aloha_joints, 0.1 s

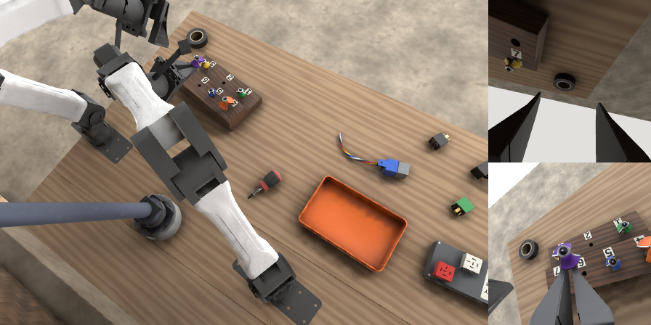R joints 77 41 67 55 135 -93, 319 148 131, 73 5 -68, -18 -95 -26, 7. L joints -1 -23 126 44 90 6, 327 300 123, 55 1 -84, -10 99 -5, 75. Camera 42 -332 775, 23 32 -92, 64 -76 -10
[-0.013, -0.399, 2.199, 0.761, 1.577, 0.106, 1.00, 1.343, 0.713, 1.170, 0.957, 2.351, -1.620, 0.09]

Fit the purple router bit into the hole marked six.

[-0.013, -0.399, 2.199, 0.761, 1.577, 0.106, 1.00, 1.369, 0.720, 1.227, 0.921, 2.434, -1.783, 0.03]
